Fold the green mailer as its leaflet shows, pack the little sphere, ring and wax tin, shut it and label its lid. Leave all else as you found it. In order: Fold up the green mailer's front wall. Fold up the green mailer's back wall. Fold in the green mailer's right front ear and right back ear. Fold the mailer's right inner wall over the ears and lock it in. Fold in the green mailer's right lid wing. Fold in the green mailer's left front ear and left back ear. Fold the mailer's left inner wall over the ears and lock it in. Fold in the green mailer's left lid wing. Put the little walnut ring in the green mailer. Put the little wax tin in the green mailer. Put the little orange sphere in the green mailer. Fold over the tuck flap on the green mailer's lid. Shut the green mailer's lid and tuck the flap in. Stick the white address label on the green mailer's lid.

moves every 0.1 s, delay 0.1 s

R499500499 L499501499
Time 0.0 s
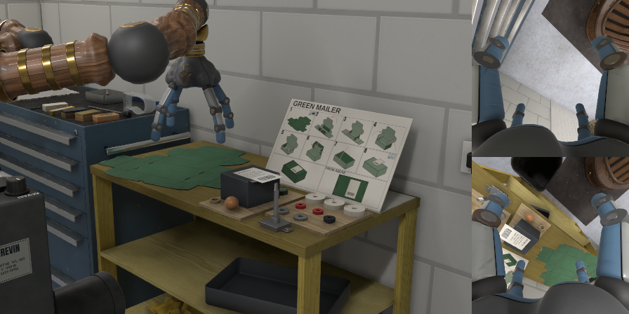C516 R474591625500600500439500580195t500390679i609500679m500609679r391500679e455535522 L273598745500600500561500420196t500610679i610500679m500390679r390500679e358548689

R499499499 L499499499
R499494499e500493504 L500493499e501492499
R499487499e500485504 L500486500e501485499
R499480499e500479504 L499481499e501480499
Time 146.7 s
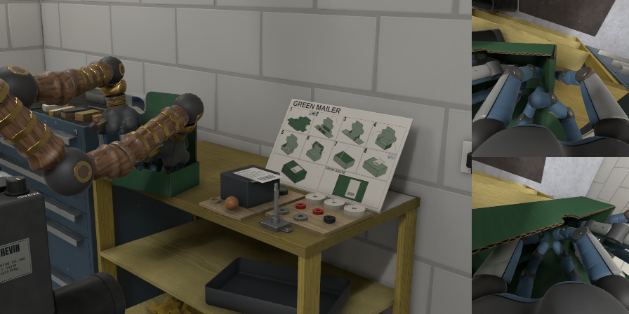C516 R439642689459580544487447584016t500484676i520500678m500519679r481501679e407606577 L419635700514599501404514477036t500525680i531500682m500470681r526500613e371564602

Rt500464513 Lt500492497m499507500
Lt500490496
Rr488491505 Lt500490494i496500499m499507499
Rt500463513 Lt500490494m499508499
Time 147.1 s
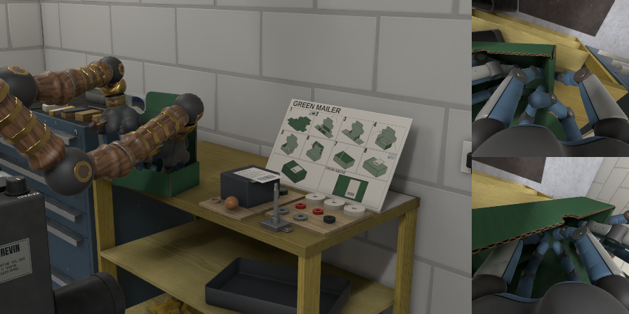C516 R439642689459580544487447584015t500484676i520500678m500519679r481501679e407606577 L419635700514599501404514477030t500522680i529500683m500473683r526500613e371564602

hold
hold
L500501501499500498500t500501500i497500499
L499500502497500496500i496500499e504492504
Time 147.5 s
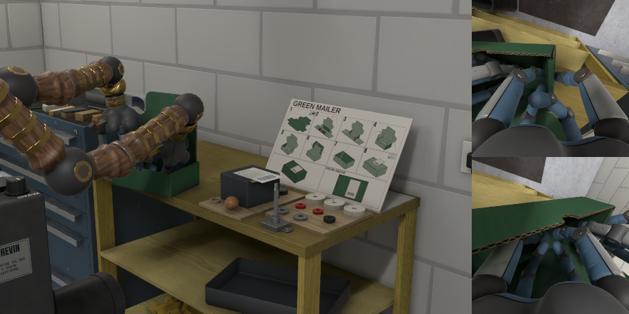C516 R439642689459580544486447584015t500484676i520500678m500519679r481501679e407606577 L419635700514599502404514478028t500522679i528500683m500474684r526500613e371564602

L498500502496499496500i496500500
Rr488490505 L497500502497499496500t500498499i496500500
L497500502498500497500t500495498
Rr487490505 Lt500493497i496500499
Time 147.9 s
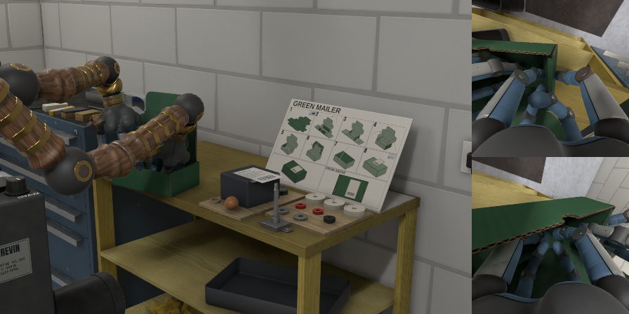C516 R439642689459580544487447584015t500484676i520500678m500519679r481501679e407605577 L419635700520598498405519477030t500524679i526499684m501475684r526500613e372563603

Rt500462512
hold
Lt500501500
Rr487490505 Lt500500499i494501497m499506497
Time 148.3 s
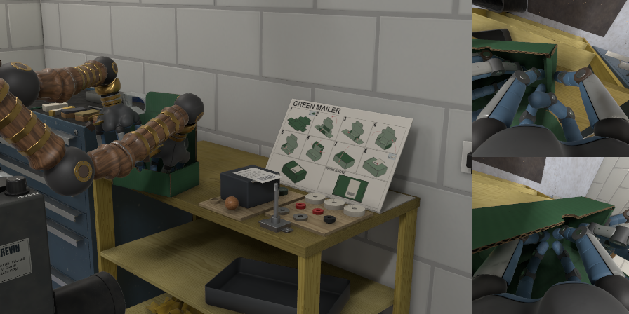C516 R439642689459580544487447584016t500484676i520500678m500519679r481500679e407605577 L419634700521598497405520477028t500523679i525499684m501475684r526500613e372562604

Li485501493m499515493
Lt500497499i486501494
Rt500462513 Lt500495499i488502495m498512495
Lt500493498i491503496m497510496
Lt500492497i492503497m497509496
Lt500491496
Rr486490505
hold
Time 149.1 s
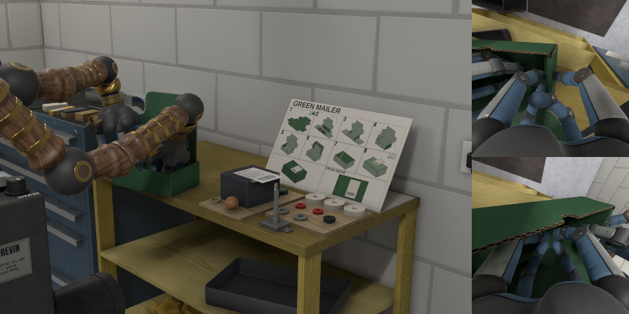C516 R439642689459580544486447584016t500484676i520500678m500519679r481500679e407605577 L419634700521598497405520477025t500522679i522498683m501477683r526500613e372562604

hold
L499506501501499501500t500501499
Rr486489505 L499510501501499502500
L499512501t500500498
L498513501500500501500t500498498
Lt500495498
